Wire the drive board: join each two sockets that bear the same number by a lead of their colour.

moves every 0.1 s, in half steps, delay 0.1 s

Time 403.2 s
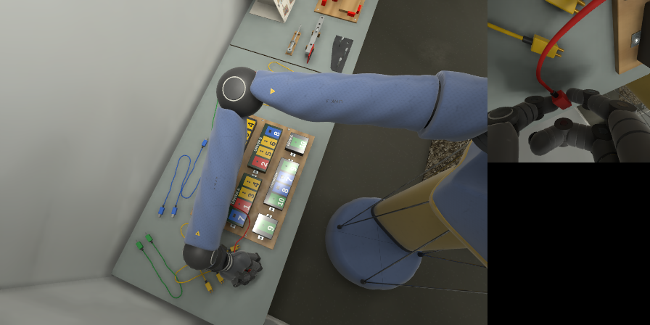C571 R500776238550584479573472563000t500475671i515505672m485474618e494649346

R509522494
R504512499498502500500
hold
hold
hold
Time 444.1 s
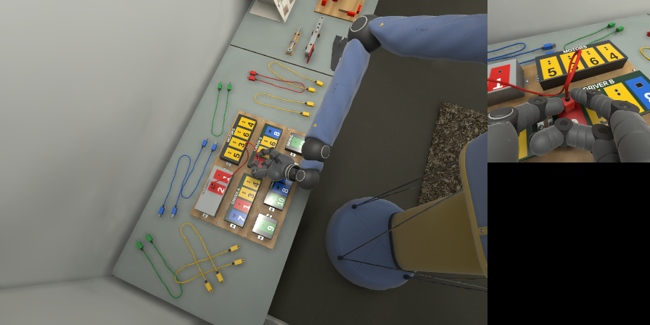C571 R503770343440565547567509574000t500482665i515510675m485474618e594696427

R502500498520500496500
R502500498519500494500
R502500498519500494500
R502500500520500496500
R502500502520500496500
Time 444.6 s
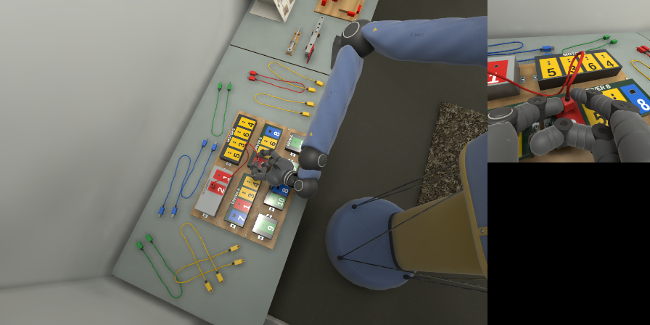C571 R503770343442559557567494574000t500481665i515510675m485474618e587695422

R502500502520502496500
R502498500514502497500
R502498500
hold
hold
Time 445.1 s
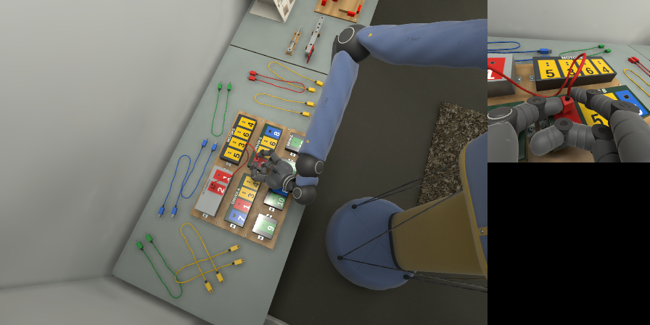C571 R503770343443553563567485573000t500480666i515510675m485474618e583695418

hold
hold
hold
Rt500499500
Rt500498500i500494497
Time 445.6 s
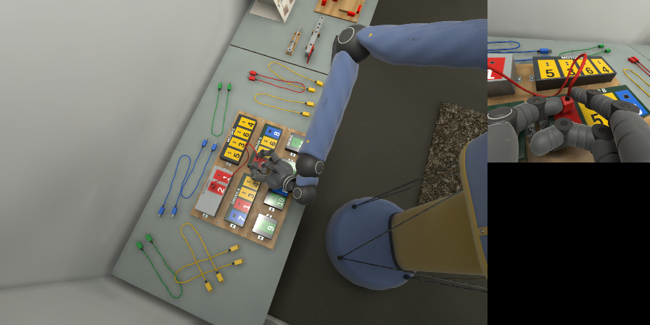C571 R503770343443553563567485573000t500480666i515510675m485474618e583696418

hold
Rt500501499
R502498500
hold
Rt500501500i500497498
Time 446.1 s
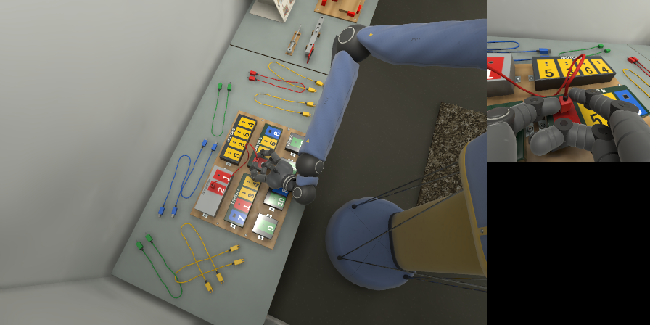C571 R503770344443553563567485573000t500477666i515509674m485474618e583696418

hold
hold
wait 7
R502498500504500497500
R502498500505500497500
R502498500506500499500
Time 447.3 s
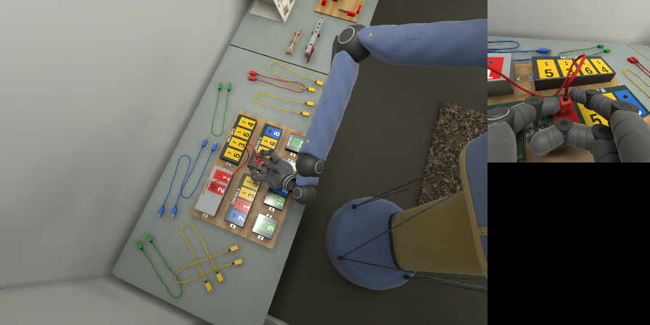C571 R503770344444553563567484573000t500477666i515509674m485474618e583696418

R502496502506500499500
R504496501505500497500
R504496501505500497500
hold
hold
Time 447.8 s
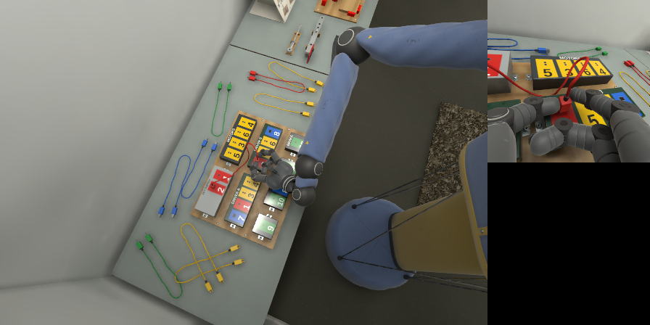C571 R503770344445551566566479572000t500476666i515509674m485474618e583697416

hold
hold
R502498502
R503498504
hold
R500498502i500497499
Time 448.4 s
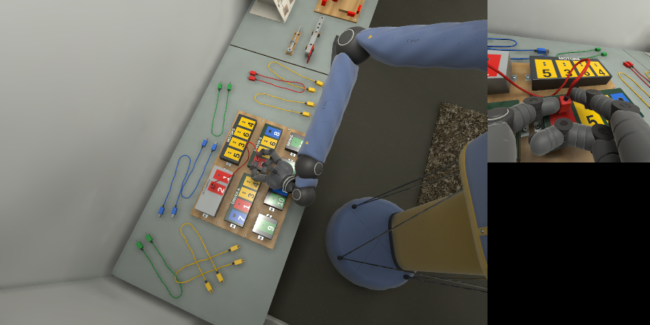C571 R503770344445551566566479572000t500476666i515510674m485474618e583697417

R500498502t500501500
hold
hold
hold
Ri500486494
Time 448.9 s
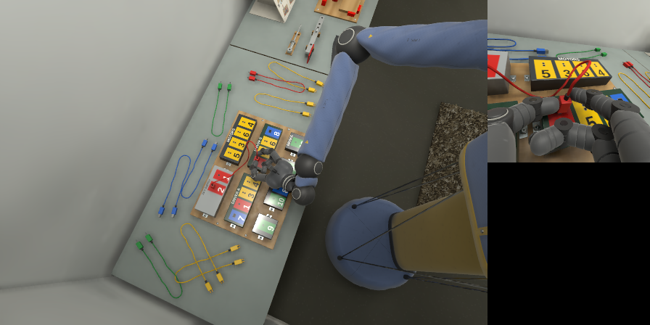C571 R503770345445551566566479572000t500475666i515510674m485474618e583696417

R502498500i500485493
Ri500485492
Ri500485491
R502498500t500504499i500485491
hold
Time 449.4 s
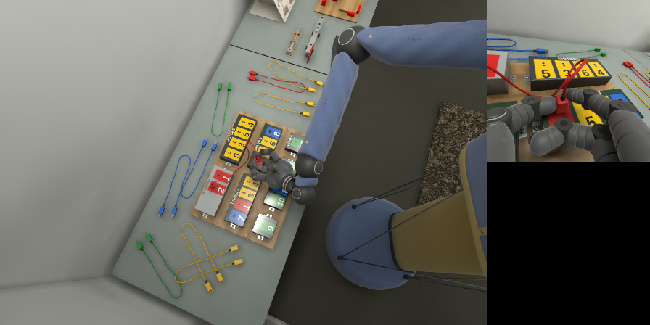C571 R503770345445551566566479572000t500472667i515505672m485474618e583696417

hold
Rt500515499
Ri500486491
hold
Ri500483489
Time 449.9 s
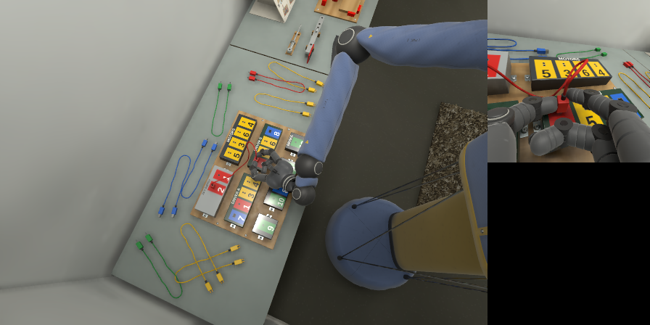C571 R503770345445551566566479572000t500474669i515506673m485474618e583696417

Ri500481489
hold
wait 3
R503502504
R503506504
R502508502
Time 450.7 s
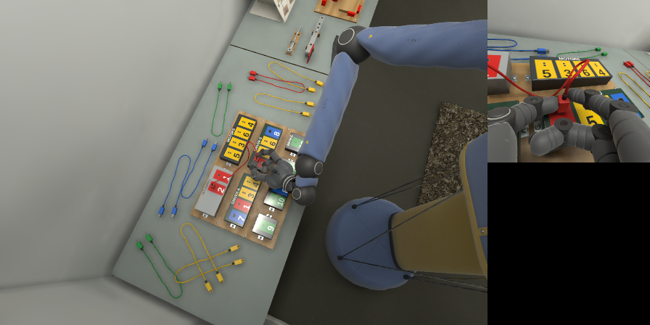C571 R503770344445551566566480572000t500475669i515507673m485474618e583696417

R502510502
R503512504
R503514504
R505514503
R505516503
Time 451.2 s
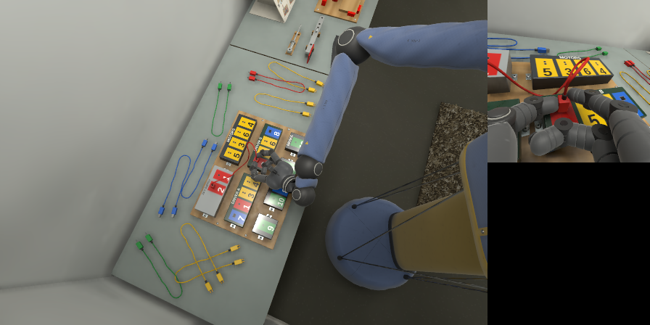C571 R503771344444551566566480572000t500475669i515507673m485474618e583697416

R505518505
R503512504
hold
Rt500509498
R505506505
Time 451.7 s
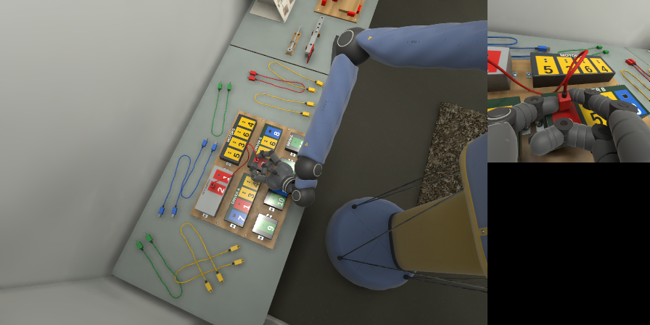C571 R503773344444551566567481572000t500476669i515506672m485474618e582697416

R505500505
R505496503e500498502
R505492503
hold
hold
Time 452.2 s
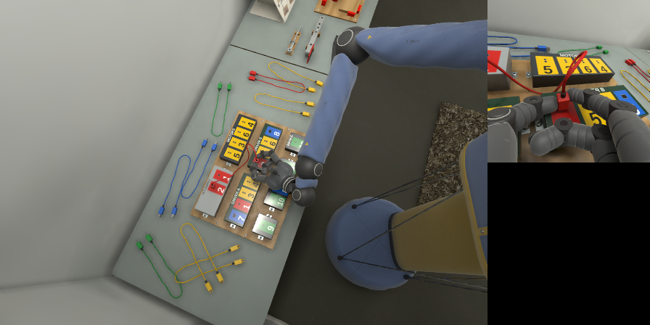C571 R504772344444551565566480572000t500474670i515505672m485474618e582696416

R505496503
hold
hold
hold
hold
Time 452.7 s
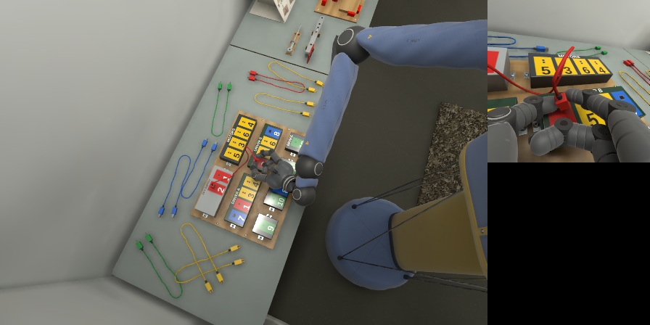C571 R504772345445551566566479572000t500474670i515503671m485474618e583696417

hold
hold
hold
hold
R502490498
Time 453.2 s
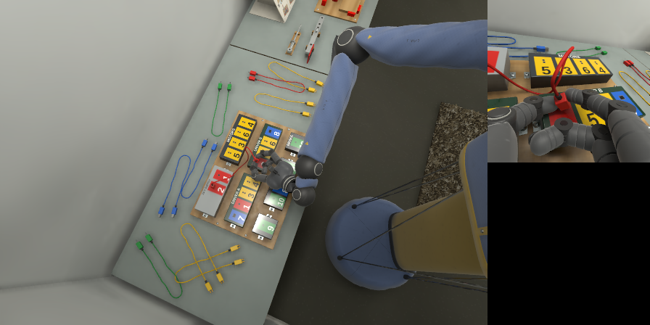C571 R504772345445551566566479572000t500474670i515503671m485474618e583696416

R502484498
R502480498
R502482498
hold
R502494498
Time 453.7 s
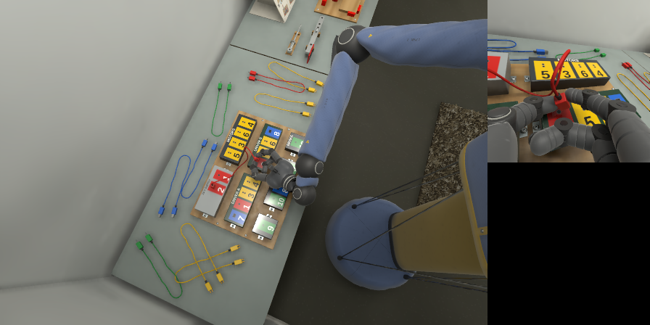C571 R504768345445551566566479572000t500474671i515503671m485474618e583696417

hold
hold
hold
hold
hold
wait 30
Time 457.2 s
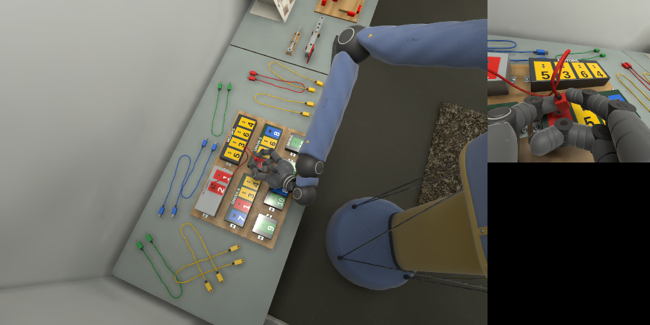C571 R504768345445551566566479572000t500474671i515503670m485474618e583696417

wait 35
R502498498491498504500
R502498500479494508500
R505498503473492510500
R505500503471490508500
R504502501473490508500
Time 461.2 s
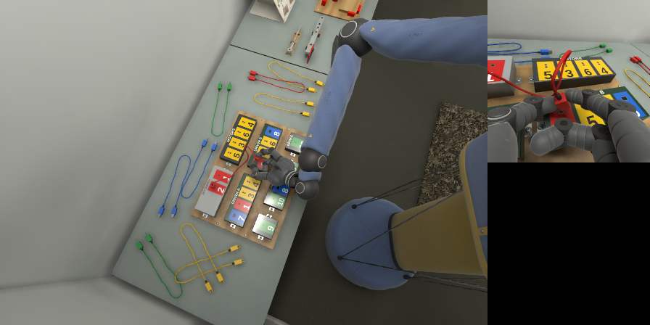C571 R504768345441556558565490576000t500474671i515503670m485474618e585692423

R502500502473492508500
R502500502471492510500
R502500502471490510500
R502500502473490508500
R502500502473492508500
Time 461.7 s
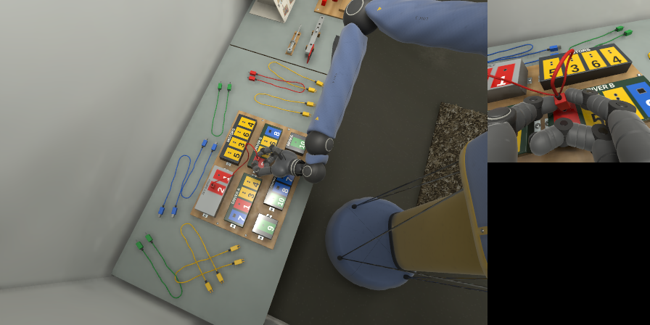C571 R504770345432563538558515580000t500474671i515503670m485474618e586679434

R504500499482494504500
hold
hold
hold
hold
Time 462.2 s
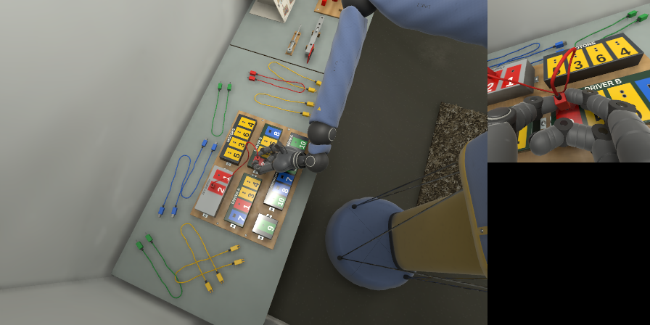C571 R504770345429565527555526580000t500474671i515503670m485474618e583668438

hold
hold
Rt500510497
hold
hold
Rt500513499i500488491
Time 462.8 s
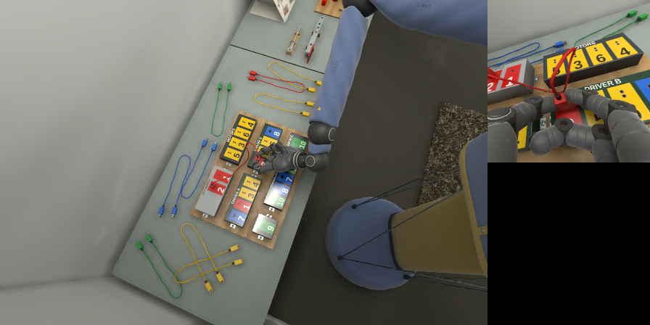C571 R504770345429565527555526580000t500473671i515503670m485474618e583669438

Rt500525494i500482487
hold
hold
Rt500519492i500478486
Ri500477486
